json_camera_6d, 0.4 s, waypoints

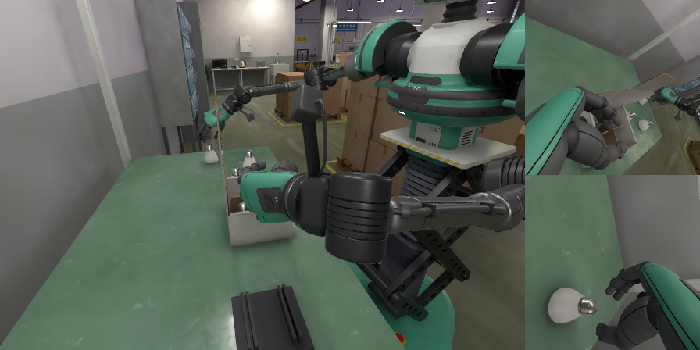R -218 -156 1041, -36 61 70, -74 26 -62, 42, tips 15 18 125, 24 75 126, 7 75 126, -10 40 66, -22 39 59. L 18 -11 422, 20 -28 94, 93 -23 -27, 22, tips 15 -28 125, 24 -65 125, 6 -65 125, -10 -41 66, -21 -39 60. Base. Camera 422, -2 -90 -44
{"right": {"position": [-0.218, -0.156, 1.041], "rotation": [0.562, 0.745, -0.360, -0.743, 0.264, -0.615], "gripper": 0.042, "thumb": [0.015, 0.018, 0.125], "index": [0.024, 0.075, 0.126], "middle": [0.007, 0.075, 0.126], "ring": [-0.010, 0.040, 0.066], "little": [-0.022, 0.039, 0.059]}, "left": {"position": [0.018, -0.011, 0.422], "rotation": [-0.294, -0.930, -0.219, 0.934, -0.232, -0.270], "gripper": 0.022, "thumb": [0.015, -0.028, 0.125], "index": [0.024, -0.065, 0.125], "middle": [0.006, -0.065, 0.125], "ring": [-0.010, -0.041, 0.066], "little": [-0.021, -0.039, 0.060]}, "base": [0.000, 0.000, 0.000]}

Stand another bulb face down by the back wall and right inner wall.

{"right": {"position": [-0.221, -0.147, 1.043], "rotation": [0.561, 0.745, -0.360, -0.744, 0.263, -0.615], "gripper": 0.035, "thumb": [0.015, 0.023, 0.125], "index": [0.024, 0.070, 0.126], "middle": [0.006, 0.071, 0.126], "ring": [-0.010, 0.040, 0.066], "little": [-0.021, 0.039, 0.060]}, "left": {"position": [0.018, -0.011, 0.422], "rotation": [-0.294, -0.930, -0.219, 0.935, -0.232, -0.270], "gripper": 0.022, "thumb": [0.014, -0.028, 0.124], "index": [0.023, -0.065, 0.125], "middle": [0.006, -0.065, 0.125], "ring": [-0.010, -0.041, 0.066], "little": [-0.021, -0.039, 0.059]}, "base": [0.000, 0.000, 0.000]}
